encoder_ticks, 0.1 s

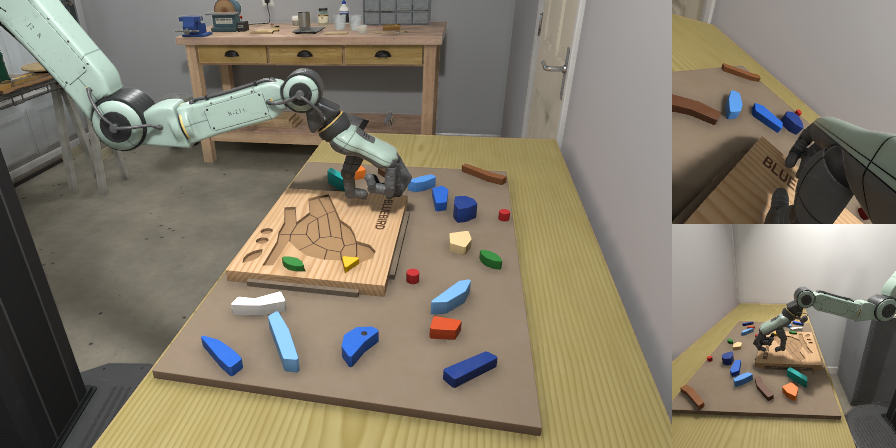R joints 0 25 79 -4 -65 5, 757 10 53, 3 -1 -100, 100 -8 4, 19, tips 22 30 129, 23 83 131, 8 53 90, -14 48 79. Torso joints 730. Base. Camera 747 -948 509, -7 88 -47, 100 6 -4
2045,2331,2950,2006,1305,2104,19,22,30,129,23,83,131,8,53,90,-14,48,79,730,0,0,2048

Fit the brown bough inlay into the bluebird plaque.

2012,2356,2910,2049,1324,2043,19,23,30,129,23,83,131,8,53,89,-14,48,79,730,0,0,2048
